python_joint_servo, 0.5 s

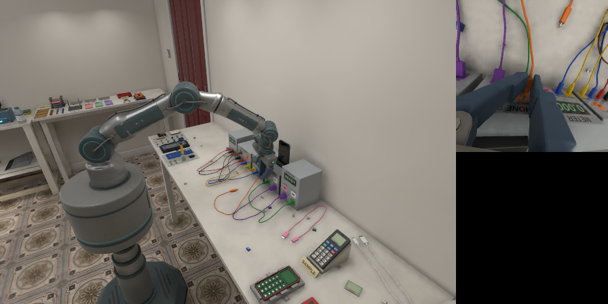R joints 24 60 64 11 60 -27, 679 -248 76, 0 17 -99, 5 98 17, 9. Torso joints 224. Base. Camera 39 -1110 776, 42 78 -47, 87 -49 -5
arm.servo_j([0.422, 1.049, 1.109, 0.185, 1.054, -0.466])
arm.gripper.move(0.009)
torso.move(0.224)
base.move(0.000, 0.000, 0.000)

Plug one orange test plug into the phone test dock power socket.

arm.servo_j([0.417, 1.084, 1.043, 0.186, 1.082, -0.458])
arm.gripper.move(0.004)
